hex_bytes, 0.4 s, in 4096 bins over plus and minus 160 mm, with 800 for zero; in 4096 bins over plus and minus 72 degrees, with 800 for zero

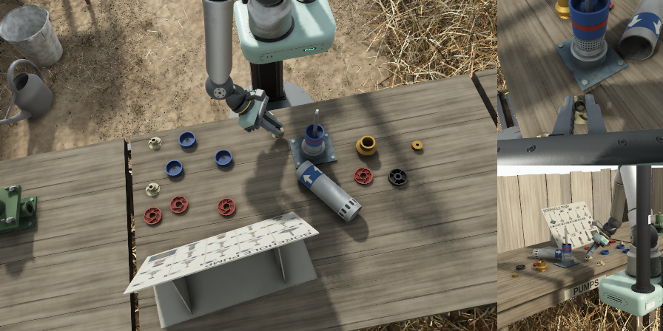R 1 1074 662, 68 71 -20, -28 0 -96, 14. Base. Camera 1124, -7 89 45, 100 8 0

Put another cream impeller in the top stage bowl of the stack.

BC68405E97DD7FC823FFF800800800
